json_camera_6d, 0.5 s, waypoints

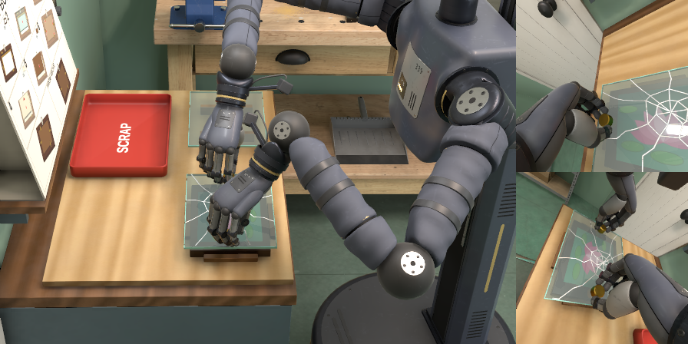R -58 3 1720, -3 81 59, -26 57 -78, 19, tips 16 30 124, 21 66 126, 3 63 125, -12 58 122, -28 60 109. L -50 108 1578, -4 81 59, 86 -28 43, 19, tips 14 -30 124, 21 -65 125, 3 -63 125, -12 -58 122, -28 -60 109. Base. Camera 1092, 3 -80 -59
{"right": {"position": [-0.058, 0.003, 1.720], "rotation": [0.964, 0.179, -0.197, -0.265, 0.565, -0.781], "gripper": 0.019, "thumb": [0.016, 0.030, 0.124], "index": [0.021, 0.066, 0.126], "middle": [0.003, 0.063, 0.125], "ring": [-0.012, 0.058, 0.122], "little": [-0.028, 0.060, 0.109]}, "left": {"position": [-0.050, 0.108, 1.578], "rotation": [-0.514, -0.523, 0.680, 0.857, -0.280, 0.433], "gripper": 0.019, "thumb": [0.014, -0.030, 0.124], "index": [0.021, -0.065, 0.125], "middle": [0.003, -0.063, 0.125], "ring": [-0.012, -0.058, 0.122], "little": [-0.028, -0.060, 0.109]}, "base": [0.000, 0.000, 0.000]}

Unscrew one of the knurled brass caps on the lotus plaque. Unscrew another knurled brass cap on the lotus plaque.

{"right": {"position": [-0.059, 0.004, 1.719], "rotation": [0.461, 0.536, -0.707, -0.887, 0.254, -0.385], "gripper": 0.026, "thumb": [0.016, 0.026, 0.124], "index": [0.020, 0.068, 0.125], "middle": [0.003, 0.067, 0.125], "ring": [-0.012, 0.068, 0.122], "little": [-0.028, 0.070, 0.109]}, "left": {"position": [-0.050, 0.109, 1.577], "rotation": [0.290, -0.558, 0.777, 0.956, 0.197, -0.216], "gripper": 0.026, "thumb": [0.014, -0.027, 0.124], "index": [0.021, -0.068, 0.125], "middle": [0.003, -0.067, 0.125], "ring": [-0.012, -0.068, 0.122], "little": [-0.028, -0.070, 0.109]}, "base": [0.000, 0.000, -0.001]}
